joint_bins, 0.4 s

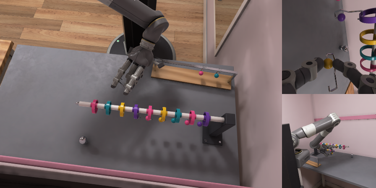R joints 57 69 54 136 64 -101 -8, 565 -162 941, 61 -52 -59, 40 -44 80, 15, tips 0 -22 175, 30 95 176, 0 17 178, -30 95 176. Torso joints 859. Base. Camera 957 -191 1784, -37 7 -92, 20 98 0

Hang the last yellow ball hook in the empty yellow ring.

141 115 112 138 80 154 81 0 128 130 128 128 127 128 128 125 127 128 128 128 128 128 128 128
